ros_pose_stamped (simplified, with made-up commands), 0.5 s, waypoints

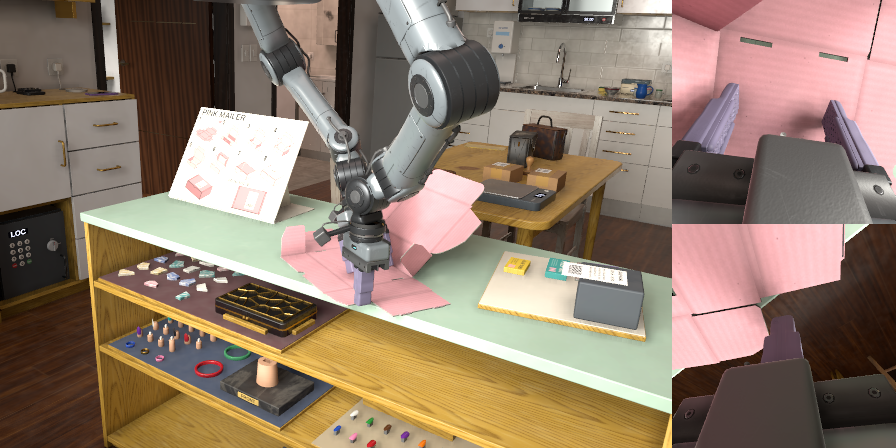R 153 -182 22, 0 1 -100, -2 -100 -1, 0. L 263 -31 20, -1 -50 -87, -100 2 0, 85. Base. Camera -425 -1088 509, 47 83 -30, 88 -48 4
right_pose: {position: {x: 0.1531, y: -0.1820, z: 0.0223}, orientation: {x: -1.000, y: 0.011, z: -0.001, w: 0.003}}
right_gripper: {position: 0.0000}
left_pose: {position: {x: 0.2629, y: -0.0311, z: 0.0199}, orientation: {x: 0.676, y: -0.691, z: 0.179, w: 0.184}}
left_gripper: {position: 0.0846}
base: {forward: 0.0000, left: 0.0000, turn_left: 0.000}

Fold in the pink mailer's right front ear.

right_pose: {position: {x: 0.1540, y: -0.1803, z: 0.0163}, orientation: {x: -1.000, y: 0.011, z: 0.000, w: 0.003}}
left_pose: {position: {x: 0.2631, y: -0.0301, z: 0.0097}, orientation: {x: 0.677, y: -0.692, z: 0.174, w: 0.179}}
